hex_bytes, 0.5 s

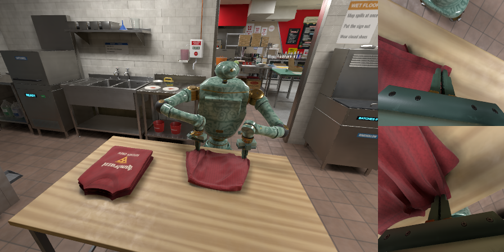R 71 652 992, 1 100 0, -85 1 53, 3. L 367 652 907, 1 100 0, 100 -1 1, 4. Base. Camera 1467, 1 43 90, 100 -2 0

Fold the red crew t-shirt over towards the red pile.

8368306EE8017FE7C6FD77EB7E86E67FD7FC7AAF73800800800
